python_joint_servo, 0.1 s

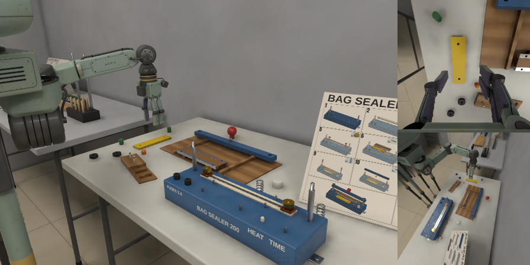R joints -74 97 80 100 -99 -99 153, 689 200 106, 0 -1 -100, -1 -100 1, 66. Torso joints 605. Base. Camera 17 -796 462, 64 69 -33, 73 -69 -4
arm.servo_j([-1.293, 1.692, 1.394, 1.747, -1.728, -1.720, 2.670])
arm.gripper.move(0.066)
torso.move(0.605)
base.move(0.000, 0.000, 0.000)

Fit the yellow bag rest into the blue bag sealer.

arm.servo_j([-1.304, 1.675, 1.416, 1.728, -1.697, -1.703, 2.701])
